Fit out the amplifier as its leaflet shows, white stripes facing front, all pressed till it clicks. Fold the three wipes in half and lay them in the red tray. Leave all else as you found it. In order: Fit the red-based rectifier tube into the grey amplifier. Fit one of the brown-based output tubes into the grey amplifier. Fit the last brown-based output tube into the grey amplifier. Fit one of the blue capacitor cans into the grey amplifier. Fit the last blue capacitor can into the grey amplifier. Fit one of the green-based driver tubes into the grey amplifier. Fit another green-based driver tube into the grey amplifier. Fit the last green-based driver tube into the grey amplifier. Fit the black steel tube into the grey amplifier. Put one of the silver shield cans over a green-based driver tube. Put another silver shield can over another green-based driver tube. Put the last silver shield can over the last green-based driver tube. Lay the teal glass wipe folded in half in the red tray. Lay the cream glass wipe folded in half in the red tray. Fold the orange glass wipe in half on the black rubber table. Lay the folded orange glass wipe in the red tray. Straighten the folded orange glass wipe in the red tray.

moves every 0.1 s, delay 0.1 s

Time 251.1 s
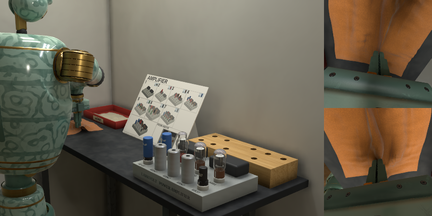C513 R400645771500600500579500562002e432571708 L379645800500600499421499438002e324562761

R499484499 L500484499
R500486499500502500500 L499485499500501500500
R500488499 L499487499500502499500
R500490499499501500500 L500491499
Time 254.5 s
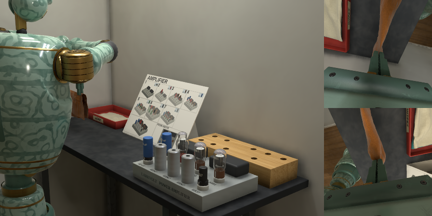C513 R405607769500600500578500563002e446548710 L382606797500600500422500437002e320539761

hold
hold
hold
hold
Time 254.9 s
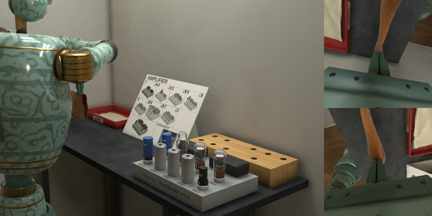C513 R405607769500600500578500563002e446548710 L382606797500600500422500437002e320539761

hold
hold
hold
hold
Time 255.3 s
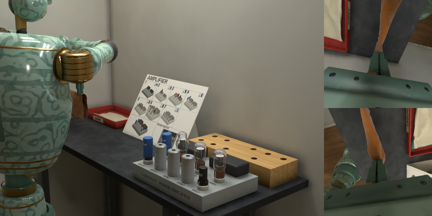C513 R405607769500600500578500563002e446548710 L382606797500600500422500437002e320539761

hold
hold
hold
hold
hold
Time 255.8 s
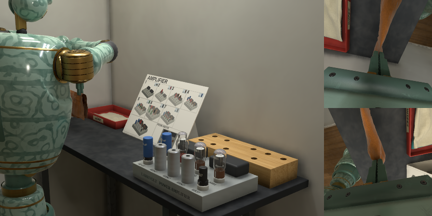C513 R405607769500600500578500563002e446548710 L382606797500600500422500437002e320539761

B503499500
B507497499
B511496499
B513495498
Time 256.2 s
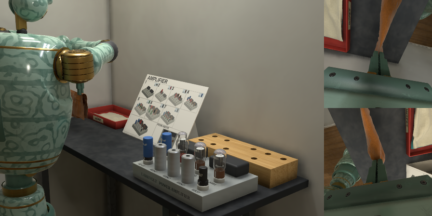C513 R407606770500600500578500563002e448548711 L383606798500600500422501437002e322539763

B516494498
B518493497
B520492497
B522492497
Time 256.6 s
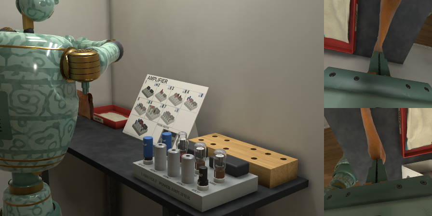C513 R413606775500600500578500563002e454548716 L390606803500600500422500437002e328539769

B522491498
B522491497
B522492497
B520493497
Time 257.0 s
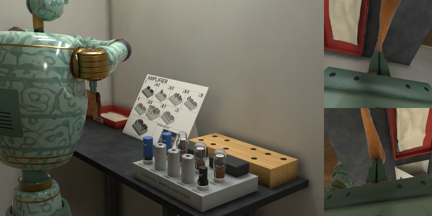C513 R420607781500600500578500562002e460548721 L397607809500600500422500438002e334539774

B518493498
B516494498
B513495498
B509496499
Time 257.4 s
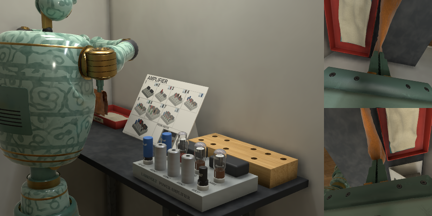C513 R428607787500600500579500561002e467548727 L405606815500600500421500439002e342539781

B506497500
hold
hold
hold
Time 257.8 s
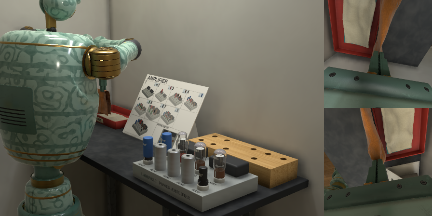C513 R430607788500600500579500561002e469548728 L407606817500600500421500439002e344539782

hold
hold
hold
hold
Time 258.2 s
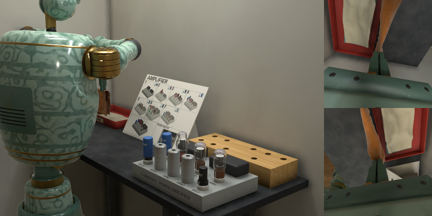C513 R430607788500600500579500561002e469548728 L407606817500600500421500439002e344539782

R503499502501500499500 L503499502501500499500
R507499506501500498500 L507499506
R511499510502499497500 L511500510502499497500
R514500514503499497500 L514500514503499496500
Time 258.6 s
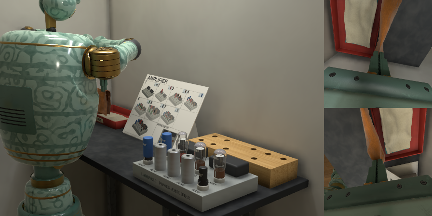C513 R431606789501600500579499561002e468548728 L408606818501600501421501439002e345539782

R518499518504499496500 L518499518504499495500
R521499520505499494500 L522499521505499495500
R524499522506499492500 L524500522506498493500
R525500523507499491500 L525500523507499492500
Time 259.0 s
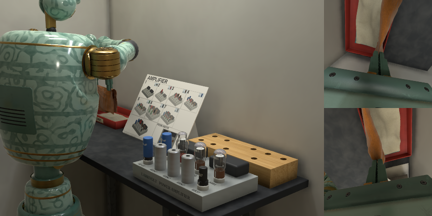C513 R438607797507600505578491562002e465549729 L415607825507600506422509438002e351542782

R525501523509499490500 L525501523508499490500
R526501523510499489500 L526501523510500488500
R527501523510500488500 L526501523510500488500e508507498
R525502522510500488500 L526502522510500488500
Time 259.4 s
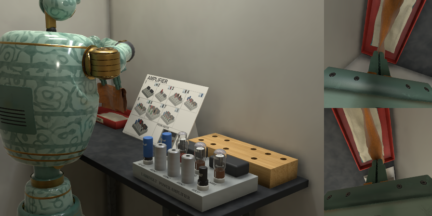C513 R450607808522596518574472561002e460551729 L427608836522596518426528439002e359547782

R522505519509500489500 L523505520509500489500
R518508515507500491500 L519508516507500491500
R513511511505500494500 L513511511505499494500
R508512507503500497500 L508512506503499497500
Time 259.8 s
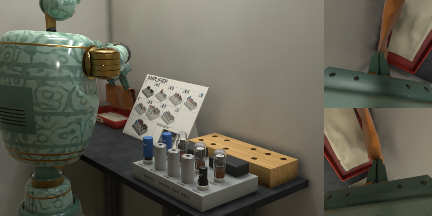C513 R458610815534590528569456557002e455554729 L436611844534590527431544443002e363552781

R505510504 L504510504502500498500
R503507502501500499500 L503507502
L501503501
hold
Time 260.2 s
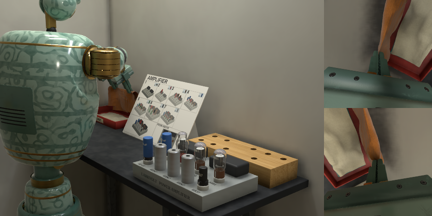C513 R460614817536589530568454556002e452557729 L437614845536588529432547444002e365555780

hold
hold
hold
R500500499
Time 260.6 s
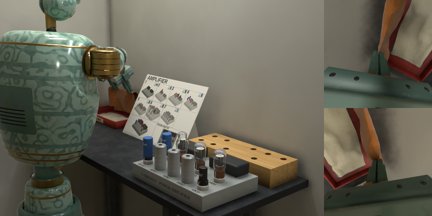C513 R460614817536588530568453556002e452557729 L437615845536588529432547444002e365555780

hold
hold
hold
hold
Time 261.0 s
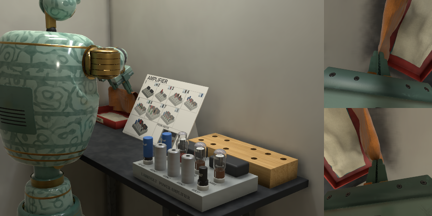C513 R460615817536588530568453556002e453557729 L437615845536588529432547444002e365555780

hold
hold
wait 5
R499502499 L499502499
R498505498 L498505498500500501500
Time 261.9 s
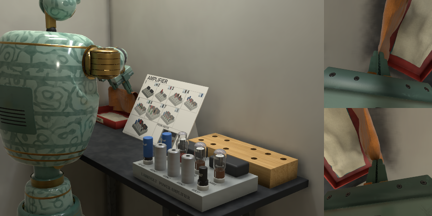C513 R460615817536588530568453556002e453557729 L437615845536588529432547444002e365555780

R496509497499500501500 L497509497
R496511496498500502500 L496511496499500502500
R494513495498500502500 L494513495498500502500
R493513494499500502500 L493513494498500502500
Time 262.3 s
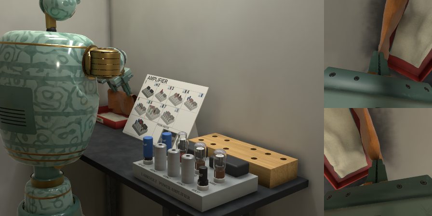C513 R459618816535589529569455557002e452559729 L436618844535589529431545444002e364557780

R492513493498500502500 L492513493498500502500
R492513492498500503500 L491512492498500503500
R490512492498500503500 L490512492498500503500
R491512492498500502500 L490512492498500503500
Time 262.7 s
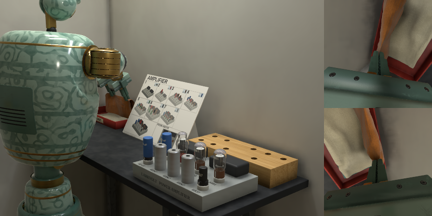C513 R456624813532591526570459558002e453561729 L433624842532591526430541442002e362558781

R490512492498500502500 L490512492498500502500e492499502
R490511492498500502500 L490511492498500502500
R490511491498500502500e504501499 L490510492
R490511491499500502500 L490511491499500502500
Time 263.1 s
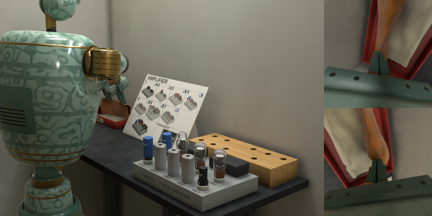C513 R452629810529593524572462559002e455563729 L429629839529593524428537441002e359559781

R490510492499500502500 L489511491498500502500
R490511492498500503500 L489511491498500502500
R490511492498500503500 L490510492498500502500
R490511491498500502500 L490510491498500503500
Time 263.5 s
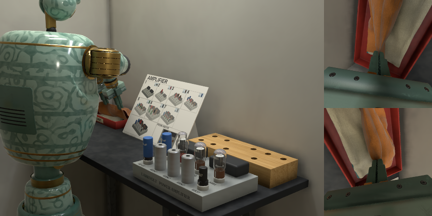C513 R447634806525594521573467560002e457565728 L424634835526594521427534440002e354560782

R489511491498500502500 L490511491498500503500
R490511491498500503500 L490511491498500503500
R489510491498500503500 L489511492498500503500
R490510491498500503500 L489510491498500503500
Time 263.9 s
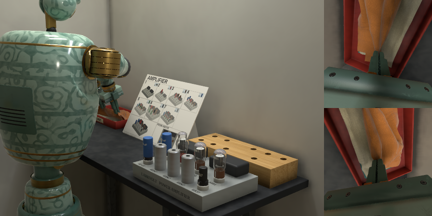C513 R443639803523596519574470561002e457567728 L421638832523596519426529439002e352561782

R490509492498500502500 L490509492498500502500
R491508493498500502500 L491508492498500502500
R493505494 L493506494
R496504496499500501500 L495503496499500501500
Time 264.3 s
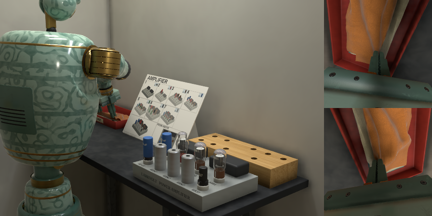C513 R439643800519597516575475561002e457569728 L416643828519597516425525438002e349562782

L498501498
R499500499
hold
hold
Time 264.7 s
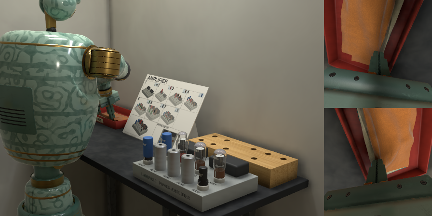C513 R438644799519597515575476562002e457569727 L415644827519597515425524438002e349562782

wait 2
R502497501 L502497501
R504494503 L504494503501500499500
R507491505501500499500 L507491505
R509489506502500498500 L509488506501500499500
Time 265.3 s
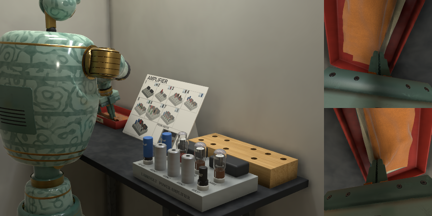C513 R439643800519597515575476562002e457569728 L416643828519597516425525438002e350562782

R511485508502500498500 L511485508502500498500
R513482510502500497500 L513482510503500497500
R513480510503500496500 L514480511503500496500
R514478510503500496500 L514478511503500496500
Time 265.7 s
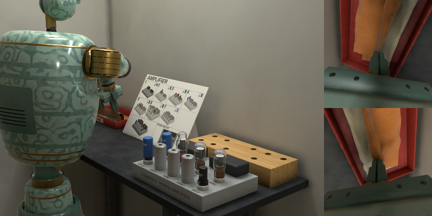C513 R444636804522596518574471561002e457565728 L422636832522596519426529439002e353560782

R515476510503500496500 L513476510504500496500e507489501
R513475509503500496500 L513475509504500496500
R510474508503500497500 L511474507
R507474505 L508474505501500498500
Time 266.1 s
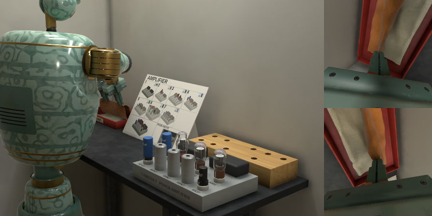C513 R450626808527593523572465559002e459560729 L427626837527593523428536441002e356556782

R505473502e505483502 L505473503500500500500
R503473500499500500500e503482500 L503472501499500501500
R501474498499500501500 L501474498
R499477495498500502500 L498476495499500502500
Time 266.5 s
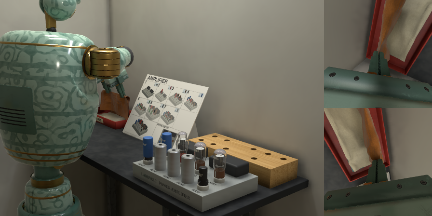C513 R452615809528593523572464560002e461553729 L429615838527593523428536441002e357551782

R494482490497500503500 L493483489497500504500
R489487485496500505500 L489487485495500505500
R485493480495500507500 L484493481495500506500
R482496477494500507500 L481495477494500507500e488487501
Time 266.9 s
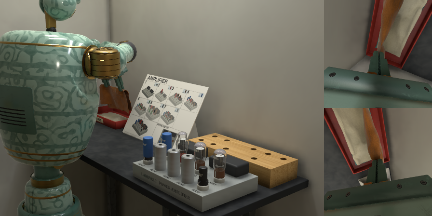C513 R449609805522596519574471561002e466549728 L426609833522596519426529439002e353546782

R480497476494500507500 L480497475494500508500
R481497476494500507500 L480497476494500508500
R482498477494500507500 L481498477494500507500
R483498478494500507500 L483498478494500506500
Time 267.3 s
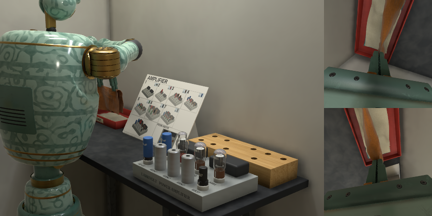C513 R441607795513599511576483563002e472548727 L418607824513599511424517437002e348541782

R484499481495500506500 L485498481495500506500
R488498485496500504500 L487498484496500505500
R491499488497500503500 L491499488497500504500
R493499492498500502500 L493499492
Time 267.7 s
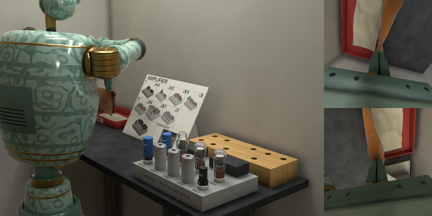C513 R436607789506600505577492564002e474547727 L413607817506600505423508436002e346540782

R496499495 L496499495499500501500
R498499498499500501500e500495499
Re500495499
hold
